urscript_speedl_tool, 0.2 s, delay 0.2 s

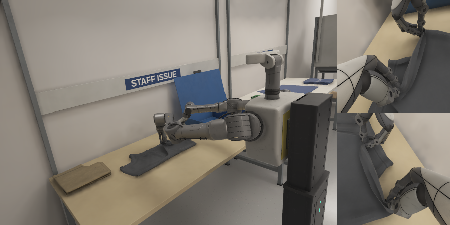R 45 698 1660, 17 99 -4, -96 17 22, 0, tips 18 48 132, 25 60 135, 6 60 135, -11 55 131. L -106 697 1527, 1 99 -17, 6 -17 -98, 0, tips 18 -48 132, 25 -61 135, 7 -59 135, -11 -55 131. Base. Camera 1549, -3 29 96, 99 11 0

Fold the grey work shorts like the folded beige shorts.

speedl(in_tool([-0.004, 0.009, 0.035, 0.00, 0.00, 0.00]), a=5) # right
rq_move(255) # right
set_thumb([0.000, 0.000, 0.000]) # right
set_index([0.000, 0.000, 0.000]) # right
set_middle([0.000, 0.000, 0.000]) # right
set_ring([0.000, 0.000, 0.000]) # right
speedl(in_tool([-0.006, -0.012, 0.037, 0.00, 0.00, 0.00]), a=5) # left
rq_move(255) # left
set_thumb([0.000, 0.000, 0.000]) # left
set_index([0.000, 0.000, 0.000]) # left
set_middle([0.000, 0.000, 0.000]) # left
set_ring([0.000, 0.000, 0.000]) # left
set_base([0.000, 0.000, 0.00])
